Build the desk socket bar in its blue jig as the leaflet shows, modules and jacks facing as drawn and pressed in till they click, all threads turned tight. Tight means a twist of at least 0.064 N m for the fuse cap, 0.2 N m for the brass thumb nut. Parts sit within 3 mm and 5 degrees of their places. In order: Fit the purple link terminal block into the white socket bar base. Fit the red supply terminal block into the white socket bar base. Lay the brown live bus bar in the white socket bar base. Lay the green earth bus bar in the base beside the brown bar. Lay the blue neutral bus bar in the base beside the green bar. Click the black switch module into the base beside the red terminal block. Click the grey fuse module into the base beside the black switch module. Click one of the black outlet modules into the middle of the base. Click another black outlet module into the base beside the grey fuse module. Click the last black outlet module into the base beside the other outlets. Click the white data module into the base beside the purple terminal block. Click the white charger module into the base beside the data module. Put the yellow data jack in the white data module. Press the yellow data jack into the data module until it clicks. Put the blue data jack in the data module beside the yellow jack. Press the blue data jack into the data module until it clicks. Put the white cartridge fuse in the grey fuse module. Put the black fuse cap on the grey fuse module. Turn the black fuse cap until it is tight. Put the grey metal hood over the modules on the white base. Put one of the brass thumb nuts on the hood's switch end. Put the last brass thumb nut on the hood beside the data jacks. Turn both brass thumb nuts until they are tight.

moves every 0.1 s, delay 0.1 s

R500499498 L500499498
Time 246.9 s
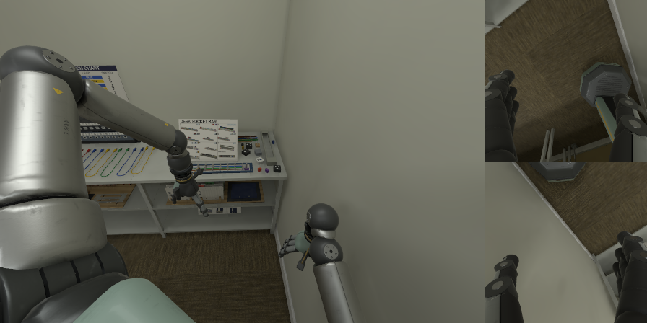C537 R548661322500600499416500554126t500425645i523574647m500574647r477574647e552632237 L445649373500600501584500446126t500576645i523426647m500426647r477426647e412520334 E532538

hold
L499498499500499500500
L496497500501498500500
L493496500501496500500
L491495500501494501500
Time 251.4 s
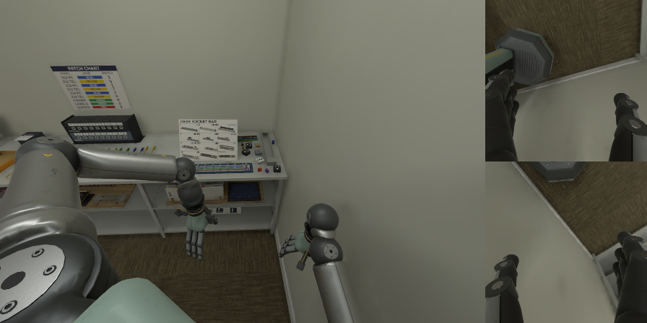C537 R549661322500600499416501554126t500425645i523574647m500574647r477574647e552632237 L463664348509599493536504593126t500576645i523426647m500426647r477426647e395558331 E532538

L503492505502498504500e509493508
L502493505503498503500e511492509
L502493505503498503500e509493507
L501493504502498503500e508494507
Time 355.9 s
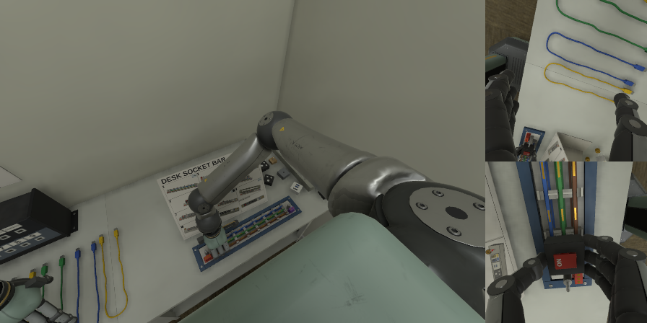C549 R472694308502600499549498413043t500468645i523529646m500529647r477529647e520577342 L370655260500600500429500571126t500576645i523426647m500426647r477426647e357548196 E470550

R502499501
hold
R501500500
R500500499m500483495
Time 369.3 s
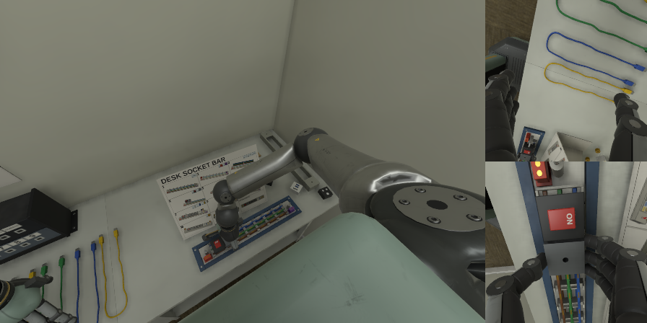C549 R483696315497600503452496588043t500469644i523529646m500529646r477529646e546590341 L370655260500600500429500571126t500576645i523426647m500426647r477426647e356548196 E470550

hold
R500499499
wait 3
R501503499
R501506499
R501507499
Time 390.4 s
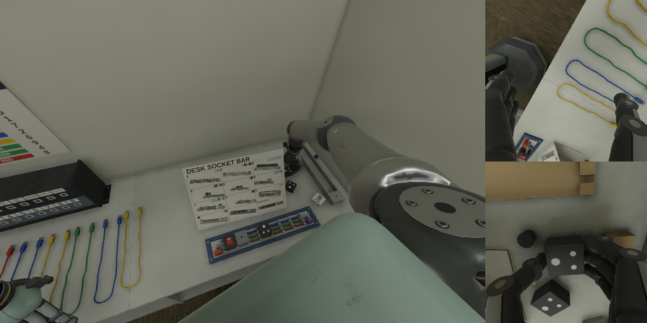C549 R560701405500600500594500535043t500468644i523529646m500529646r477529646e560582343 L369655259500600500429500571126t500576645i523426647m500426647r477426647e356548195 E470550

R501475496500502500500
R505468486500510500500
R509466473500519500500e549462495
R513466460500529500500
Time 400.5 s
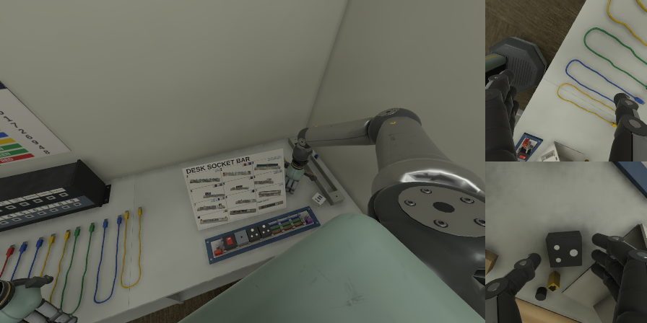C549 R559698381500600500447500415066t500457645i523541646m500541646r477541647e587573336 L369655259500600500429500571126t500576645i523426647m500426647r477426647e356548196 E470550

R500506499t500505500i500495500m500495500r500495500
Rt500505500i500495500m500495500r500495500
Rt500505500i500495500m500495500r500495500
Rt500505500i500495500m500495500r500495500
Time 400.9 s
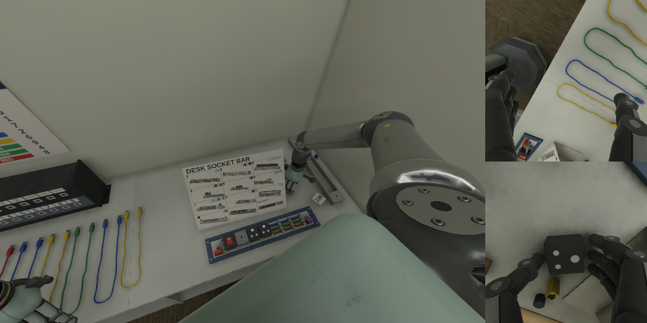C549 R559701381500600500447500415054t500463645i523535646m500535646r477535647e586574336 L369655259500600500429500571126t500576645i523426647m500426647r477426647e356548196 E470550

Rt500505500i500495500m500495500r500495500
Rt500505500i500495500m500496500r500495500
Rt500505500i500495500m500496500r500495500
Rt500499500i500500501m500501500r500494500
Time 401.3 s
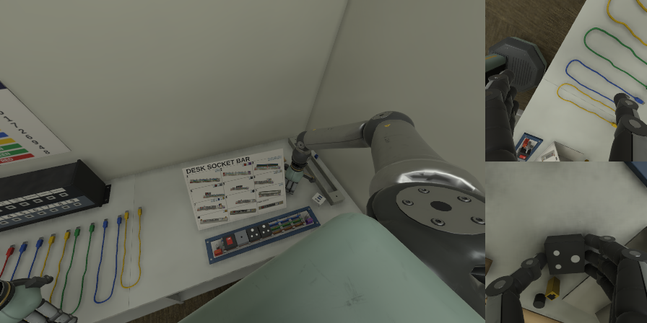C549 R559701381500600500447500415046t500467645i523531646m500531646r477531647e586574336 L369655259500600500429500571126t500576645i523426647m500426647r477426647e356548196 E470550

R501499499t500510498i500496499m500496499r500495499
Rt500520494i500491498m500491498r500491497
Rt500529490i500486496m500486497r500487496
hold
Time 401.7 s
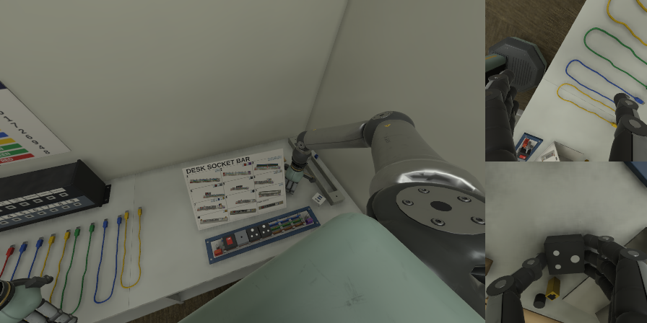C549 R559701381500600500447500415044t500469644i523530647m500530646r477530647e586574336 L369655259500600500429500571126t500576645i523426647m500426647r477426647e356548196 E470550

R500493499i500485496m500486497r500485496
R500481499
R507473506501507500500
R519472516500517500500
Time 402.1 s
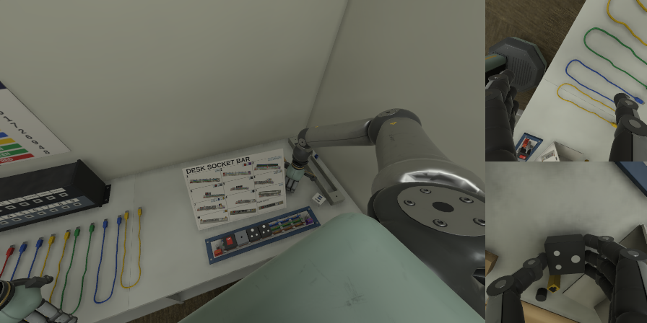C549 R562693383500600500440500420043t500469644i523530646m500530646r477530646e590570335 L369655259500600500429500571126t500576645i523426647m500426647r477426647e356548196 E470550

R527475518500527500500
R528477511500536500500
R521474491500540500500
R508469467500540500500
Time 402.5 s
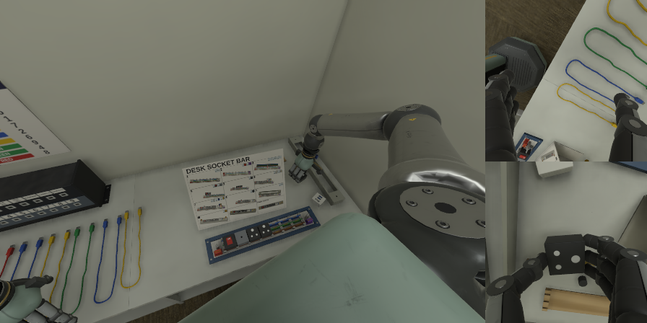C549 R571684385500600500411500455043t500469644i523530646m500530646r477530646e597566331 L369655259500600500429500571126t500576645i523426647m500426647r477426647e356548195 E470550

R497468451500540500500
R490471444500541500500
R481481445500541500500
R471492448500543500500
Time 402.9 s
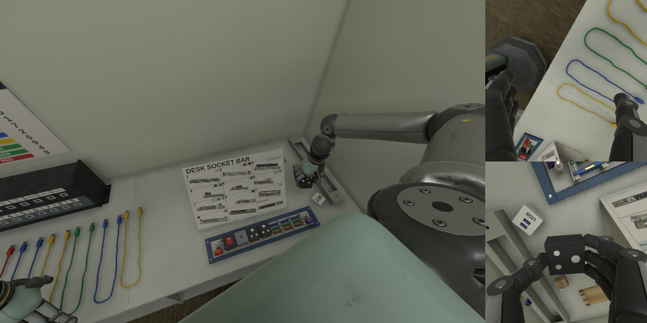C549 R566672364500600501401500515043t500469644i523530646m500530646r477530646e610559321 L369655260500600500429500571126t500576645i523426647m500426647r477426647e356548196 E470550

R465504452499541501500e497502503
R460511454499540501500
R457514457500539500500
R457516454499539500500
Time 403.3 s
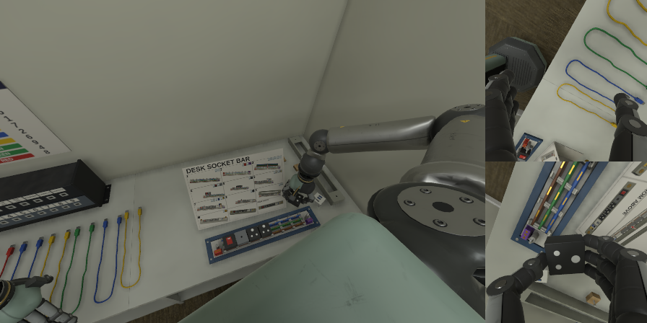C549 R547677341501600501432500574043t500469644i523530646m500530646r477530646e607562323 L369655260500600500429500571126t500576645i523426647m500426647r477426647e356548196 E470550

R460516458500537501500
R466515464500533500500
R475516473500525500500
R486517486500512501500
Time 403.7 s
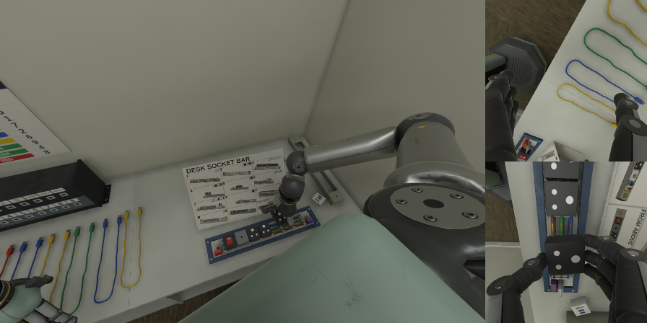C549 R534683328501600501467500594043t500469644i523530646m500530646r477530646e597572330 L369655260500600500429500571126t500576645i523426647m500426647r477426647e356548196 E470550

R495514495
R500507498
R501501499500500500500
hold
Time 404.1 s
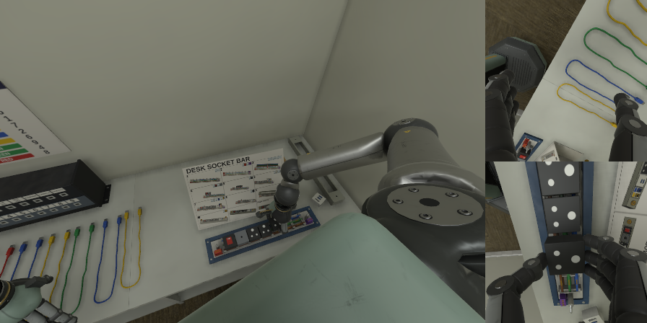C549 R533687327501600500470500595043t500469644i523530646m500530646r477529646e595575330 L369655260500600500429500571126t500576645i523426647m500426647r477426647e356548196 E470550

hold
R501504500501500500500e497500502
R502509500e497501502
R502511500501500501500
R502512499
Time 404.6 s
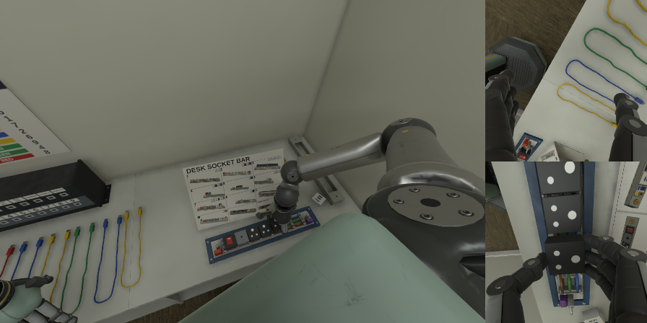C549 R533690327501600501470499595043t500469644i523530646m500530646r477529646e595576331 L369655260500600500429500571126t500576645i523426647m500426647r477426647e356548196 E470550

R501511499
R500509499
R500506500
R500505500
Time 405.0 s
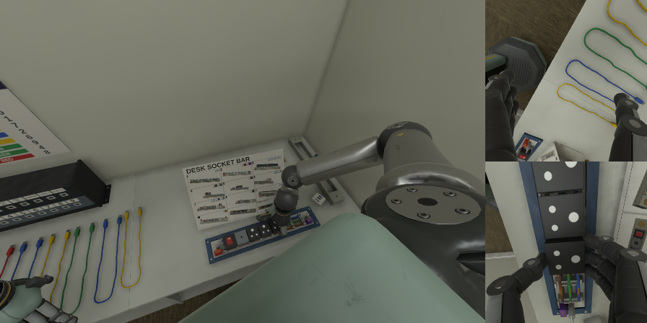C549 R533695327500600502470498595043t500469644i523530646m500530646r477529646e594578330 L369655260500600500429500571126t500576645i523426647m500426647r477426647e356548196 E470550

hold
hold
hold
R501503499
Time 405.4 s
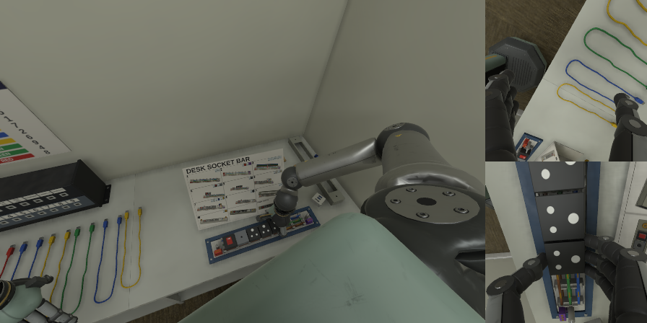C549 R533696327500600502470498595043t500469644i523530646m500530646r477529646e593578330 L369655260500600500429500571126t500576645i523426647m500426647r477426647e356548196 E470550

R501506499
R501508499
R501510499
R500510499
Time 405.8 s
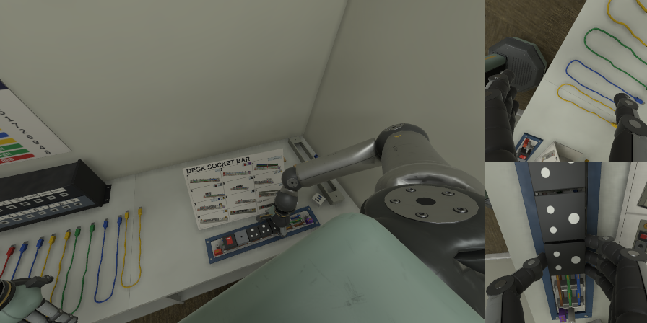C549 R533697328500600502470498595043t500469644i523530646m500529646r477529646e593579331 L369655260500600500429500571126t500576645i523426647m500426647r477426647e356548197 E470550

hold
hold
R501503499t500514497i500493499m500493499r500493499
R501497499t500500501i500500501m500500501r500500501
R500496499t500499500i500501500m500501500r500501500
